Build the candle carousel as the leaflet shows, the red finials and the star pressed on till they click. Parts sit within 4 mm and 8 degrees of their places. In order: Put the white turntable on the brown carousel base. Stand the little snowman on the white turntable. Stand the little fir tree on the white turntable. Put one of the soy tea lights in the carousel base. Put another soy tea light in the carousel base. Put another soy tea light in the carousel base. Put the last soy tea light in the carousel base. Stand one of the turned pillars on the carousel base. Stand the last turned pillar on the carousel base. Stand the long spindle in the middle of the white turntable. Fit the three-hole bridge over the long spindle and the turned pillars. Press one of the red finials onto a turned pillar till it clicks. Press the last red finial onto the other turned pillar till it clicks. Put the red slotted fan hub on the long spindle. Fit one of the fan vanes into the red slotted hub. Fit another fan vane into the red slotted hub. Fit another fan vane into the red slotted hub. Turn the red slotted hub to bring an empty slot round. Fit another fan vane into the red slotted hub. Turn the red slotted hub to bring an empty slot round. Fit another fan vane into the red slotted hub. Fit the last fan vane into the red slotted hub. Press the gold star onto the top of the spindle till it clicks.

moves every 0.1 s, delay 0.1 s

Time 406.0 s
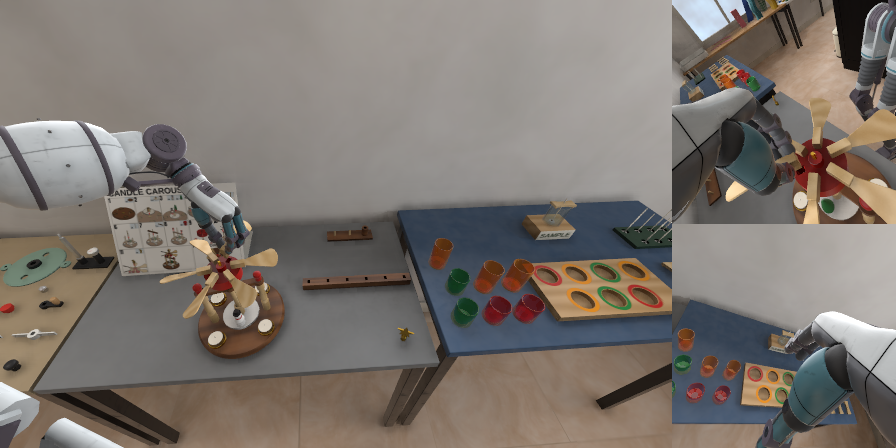C543 R636556326500600500531500595119t521486652i530630654m506630655e652495188 L429623371500599488404503528008t521456653i533428654m509428654e341546303 E518542

Lt502480493i498510496m499510495
L500505500500500499500
L500509500500499498500t502481494i498509497m499509496
L500511500
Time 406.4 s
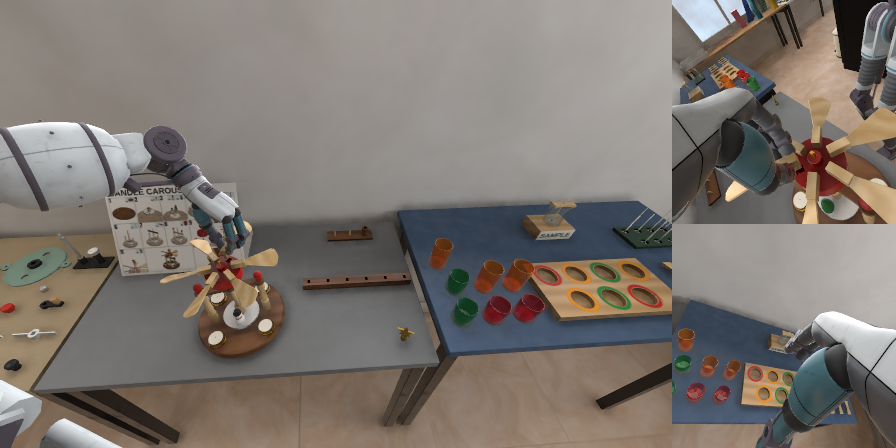C543 R636556326500600500531500595119t521486652i530630654m506630655e653495188 L429624371501599487404504528008t521456653i533428654m509428654e341546303 E518542

L500509500t502480493m499510496
L500509500
L500509500e501498502
L500509500
